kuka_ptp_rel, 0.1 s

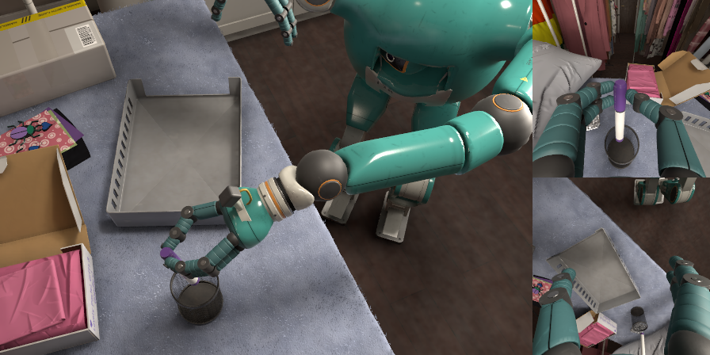R joints 53 130 20 117 -39 102 138, 329 -291 274, 0 0 -100, 0 100 0, 126, tips 0 -75 146, 12 74 147, -12 74 147. L joints 135 21 -83 44 -98 21 -71, 778 -220 241, 67 -68 -30, -72 -70 -2, 13, tips 0 14 145, 12 -17 146, -12 -16 146. Torso joints 273. Camera 1015 22 910, -50 -21 -84, -38 92 0

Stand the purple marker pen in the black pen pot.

L: PTP_REL {A1 -0.44, A2 0.04, A3 -0.53, A4 0.48, A5 -1.11, A6 -0.64, A7 1.29}
L: GRIP(0.0)
